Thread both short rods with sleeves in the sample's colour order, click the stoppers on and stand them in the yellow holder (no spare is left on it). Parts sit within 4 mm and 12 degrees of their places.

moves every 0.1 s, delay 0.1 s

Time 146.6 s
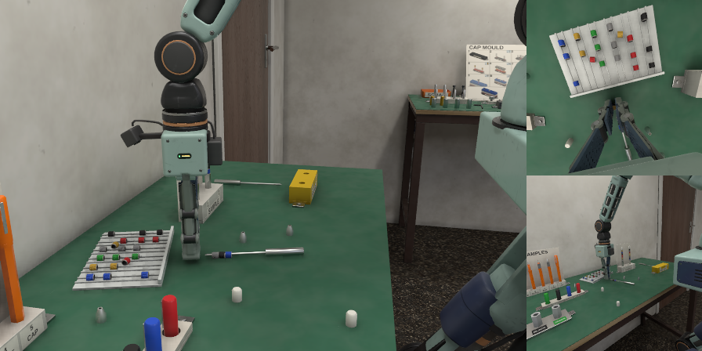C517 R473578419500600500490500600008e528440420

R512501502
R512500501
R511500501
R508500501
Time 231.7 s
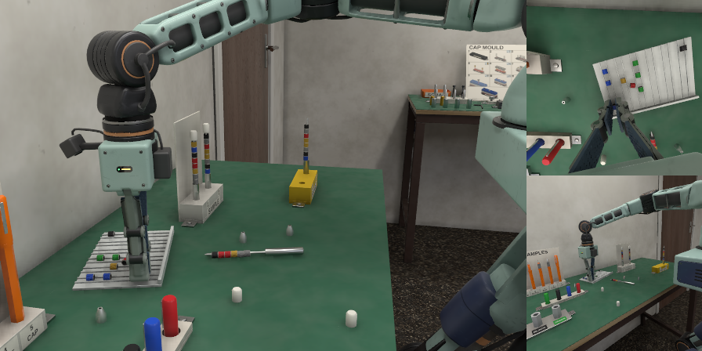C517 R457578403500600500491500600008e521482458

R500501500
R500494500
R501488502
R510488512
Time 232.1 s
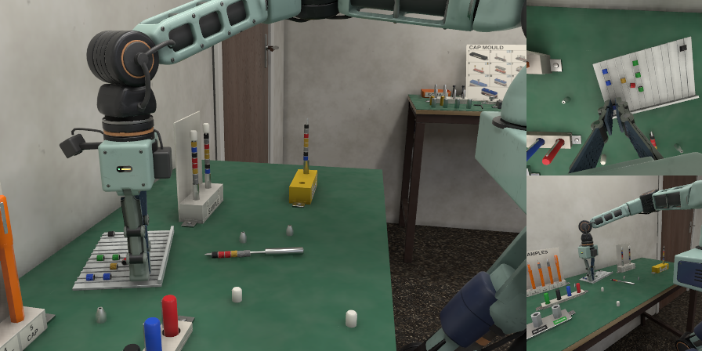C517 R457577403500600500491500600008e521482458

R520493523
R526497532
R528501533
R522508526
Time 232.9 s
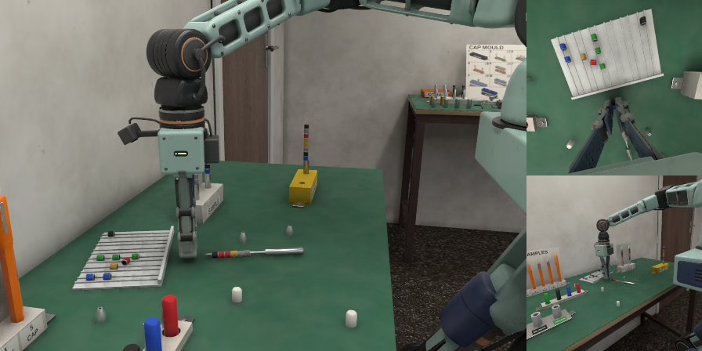C517 R472577420500600500491500600008e534478475

hold
hold
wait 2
R504502501
R509504501
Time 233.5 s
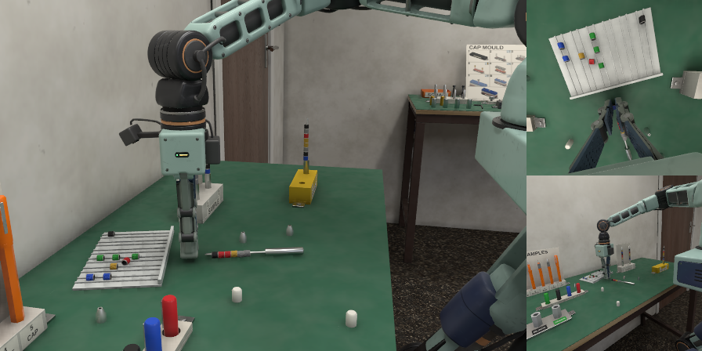C517 R472578420500600500491500600008e534478475

R512503501
R513501501
R512500502
R511501501
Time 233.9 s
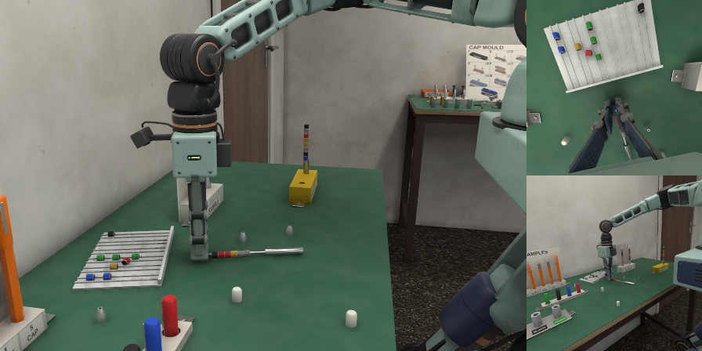C517 R477579420500600500491500600008e536477477

R508501500
R505500500500499500510
R502500501500500499506
hold
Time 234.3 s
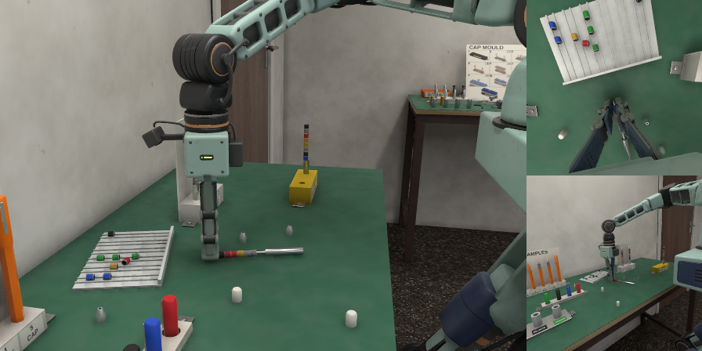C517 R480579421499600500491500600011e538475478

R500500500500500500500
hold
R500500500
hold
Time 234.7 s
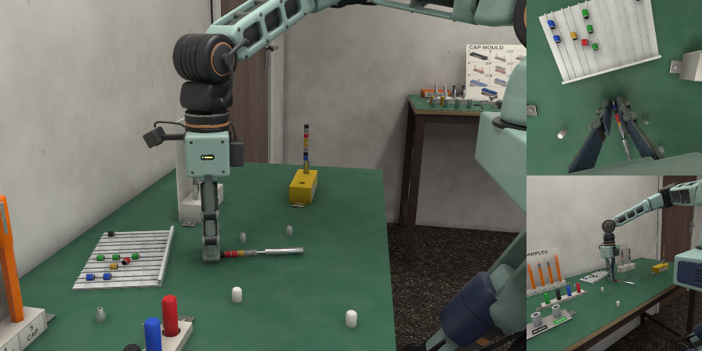C517 R480579421500600500491500600014e538475478

hold
R500493500
R497486499
R484486495
R468492489500501500500
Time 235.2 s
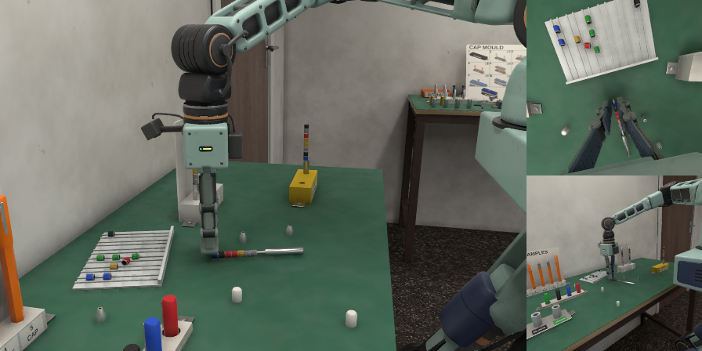C517 R479575421500600500491500600014e539474478

R457497485500502500500
R453499484500502500500e472516471
R451500485e472518468
R453501485500502501500e473516465
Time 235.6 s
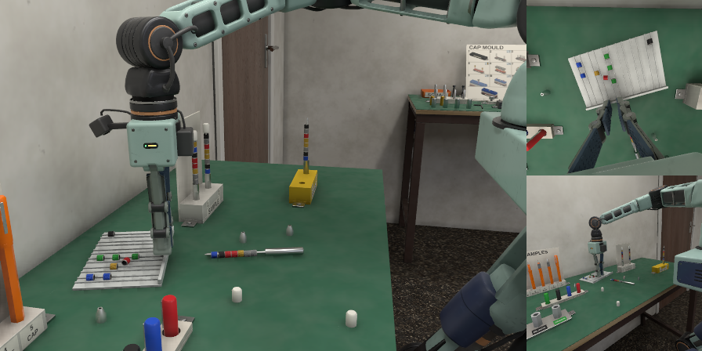C517 R461574414501600500493500600014e529478468

R461502487e478513468
R470504490e485511475
R482503495e491508485
R492502498
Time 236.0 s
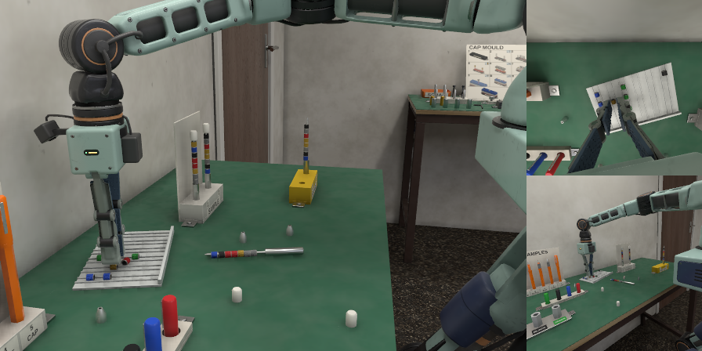C517 R445575409501600499495501600014e519484454

hold
hold
hold
hold
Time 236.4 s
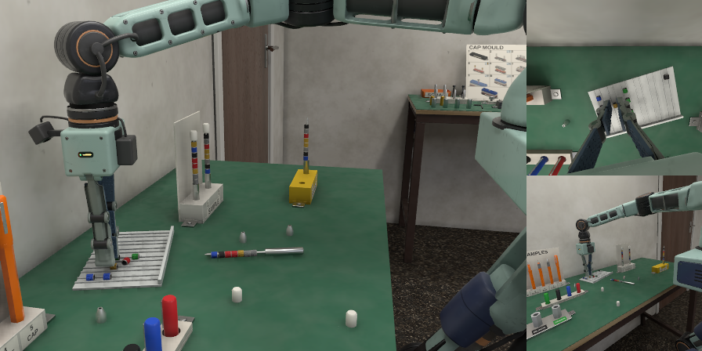C517 R444575409500600500495500600014e518485453

hold
R500505500500498500500
R500509499500496500500
R500509499
R500505500
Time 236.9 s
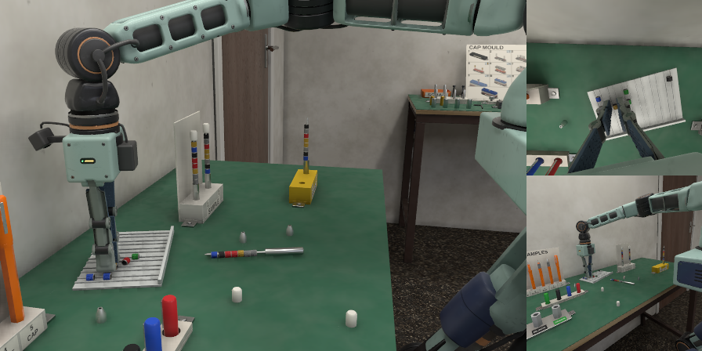C517 R444578409500600500491500600014e518486453

hold
hold
R500502500500500500486
hold
hold
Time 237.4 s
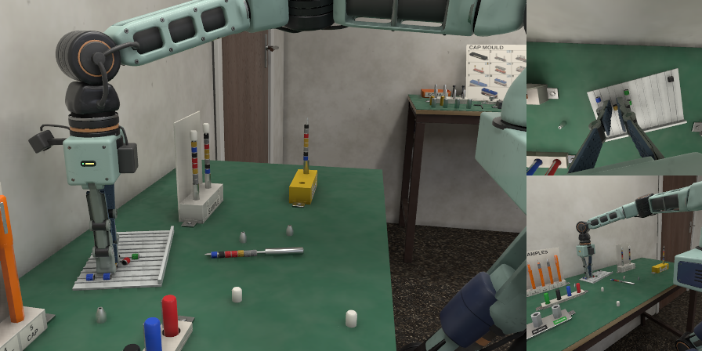C517 R444578409500600500491500600014e518487453

hold
hold
hold
R500500500
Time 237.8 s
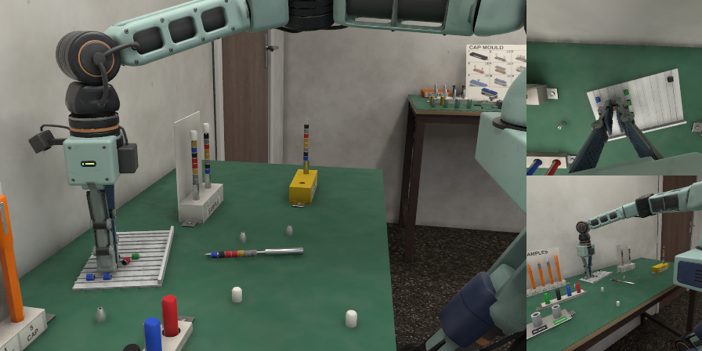C517 R444578409500600500491500600008e518487453

R500494500
R502487501
R514487505
R527494510
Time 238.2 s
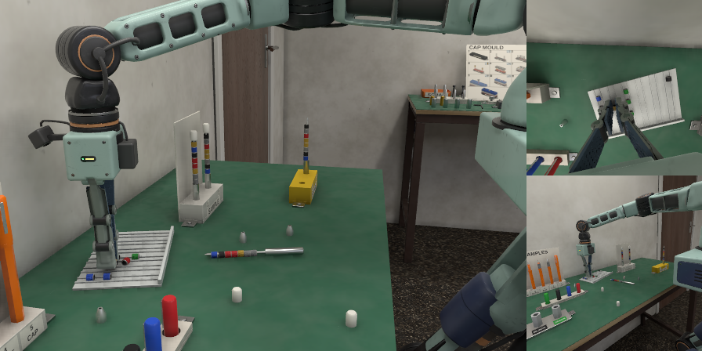C517 R444575409499600500491500600008e518485453

R535498515500500499500
R538500516
R540501516
R539503515
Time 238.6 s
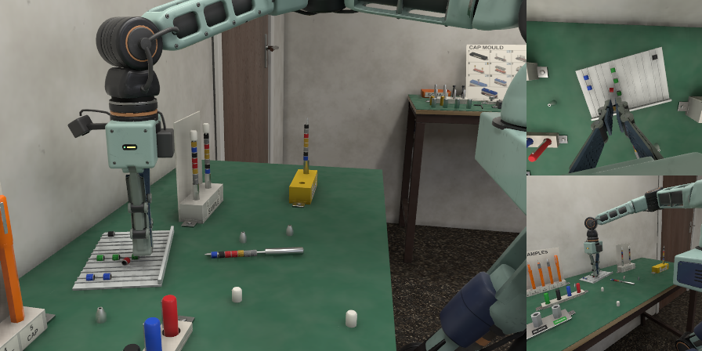C517 R458574414499600500491500600008e526479465

R529507512
R517511507e508505511
R508510503
R504505501
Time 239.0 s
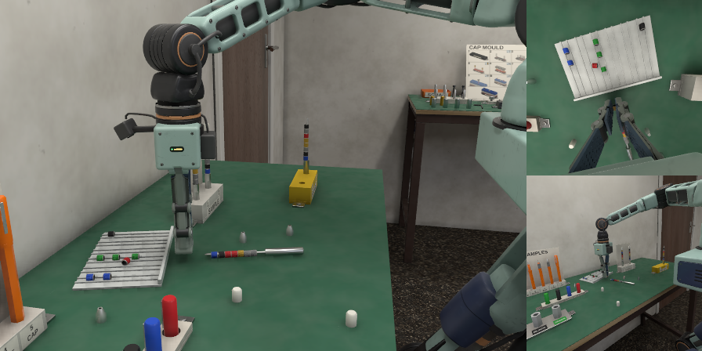C517 R471576419500600500491500600008e534477474

hold
R500501501
hold
hold
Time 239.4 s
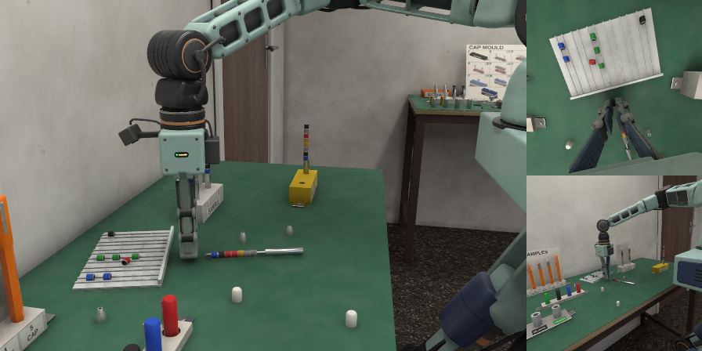C517 R472578420500600500491500600008e534477474

hold
R505502501
R509504501
R511503501
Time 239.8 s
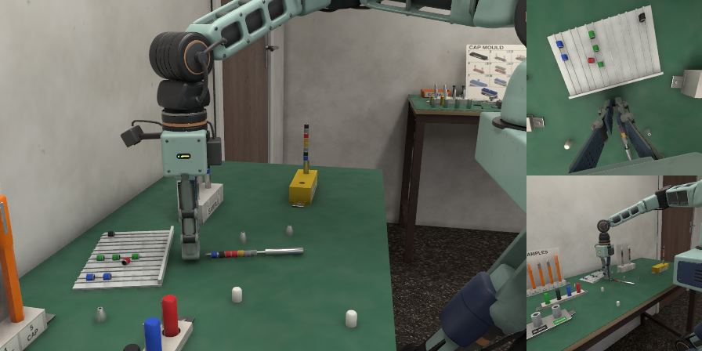C517 R473579420500600500491500600008e534477475

R511501501
R512500501
R512500501
R508500501
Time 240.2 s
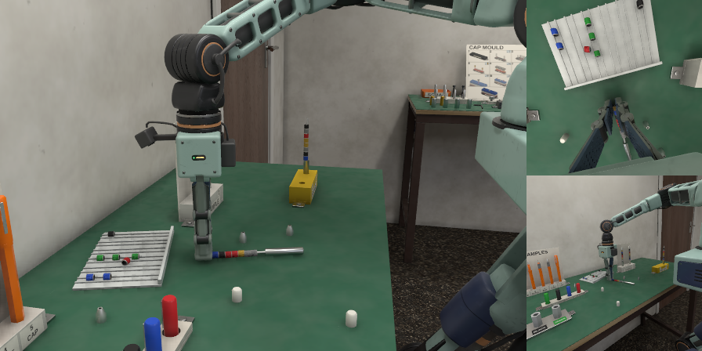C517 R477579420500600500491500600008e537476477

R504500500500500500510
R502500500500500500506
hold
hold
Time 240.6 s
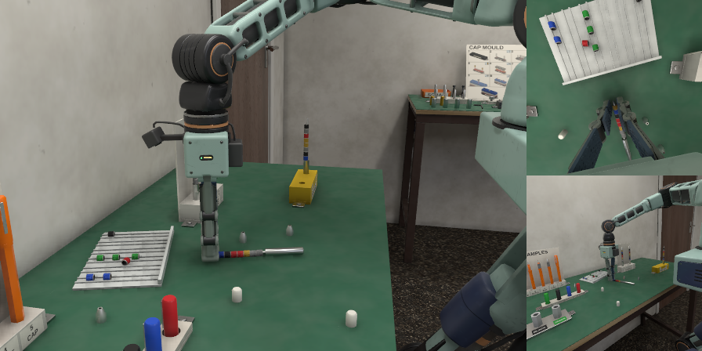C517 R480579421500600500491500600014e538475478

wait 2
R501486500500500498508
R504473501500500496500
R510475502501500491500
R516487502502500486500e492500492
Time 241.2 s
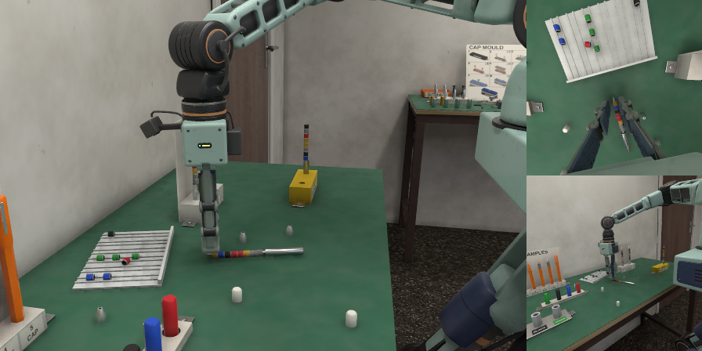C517 R481573421502600500491500600022e539472478

R519495501502500483500e488509491
R520499501502500483500e487510490
R520501501502500483500
R520502501502500482500
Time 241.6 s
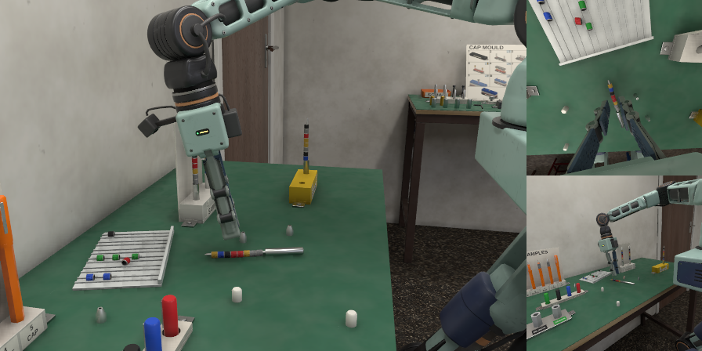C517 R488569422524597502491500600022e535474474

R520502502501500483500
R520503502501500484500
R518504502502500486500
R514504501502500489500
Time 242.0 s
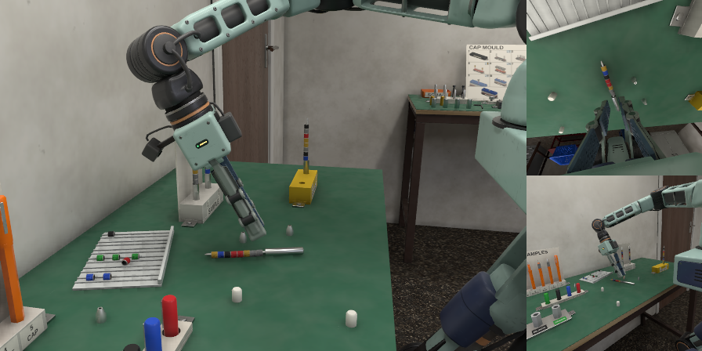C517 R497570422548587504491501600022e530479470

R509503501501500494500
R504502501
R502501500
hold
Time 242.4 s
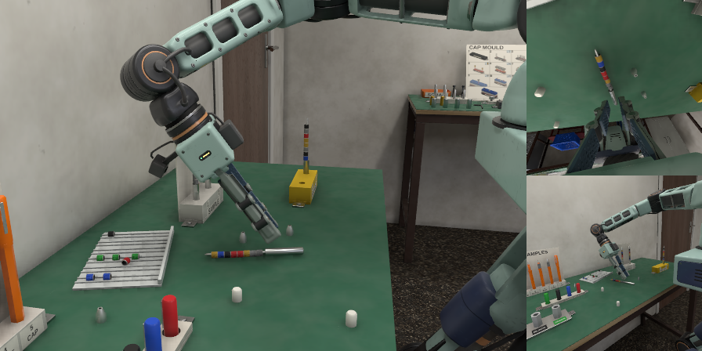C517 R502571423557582505491500600022e528482468

hold
hold
hold
R500508500
R501515500500499500500
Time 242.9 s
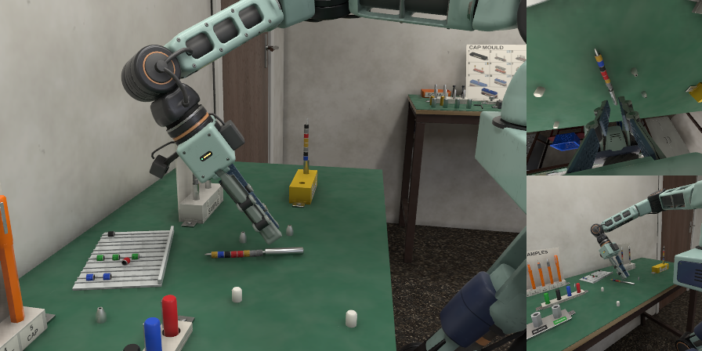C517 R502572423557582505491500600022e528482468

R501516500
R500512500
R499508500
R500504500500500500478
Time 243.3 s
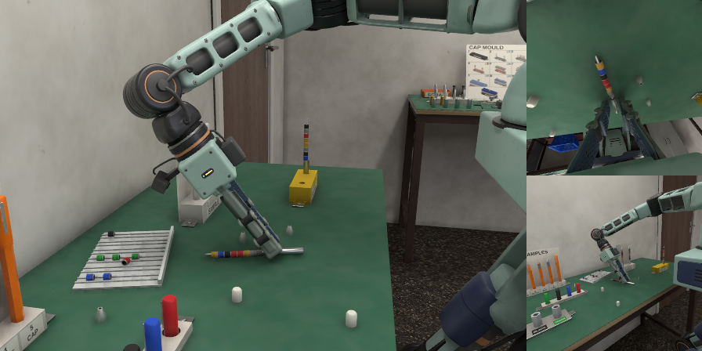C517 R502578423557582506490500600022e527485467

R500502500
hold
hold
hold
